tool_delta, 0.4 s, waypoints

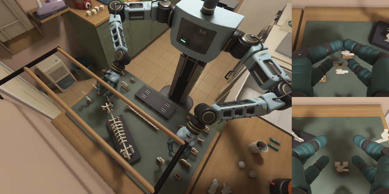R -229 628 384, -51 57 -64, -78 0 63, 37, tips 19 -26 131, 19 26 131, -19 26 131, -19 -26 131. L 128 614 64, -48 64 -59, -78 0 63, 0, tips 19 11 128, 19 -4 126, -19 -18 131, -19 18 131. Base. Camera 1661, 1 87 49, 100 -1 0

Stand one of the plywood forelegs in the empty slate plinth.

R500500500500500500501t500500500i500500500m500500500r500500500 L443655431500481501500t500500499i500500500m500515494r500485494 B500500500
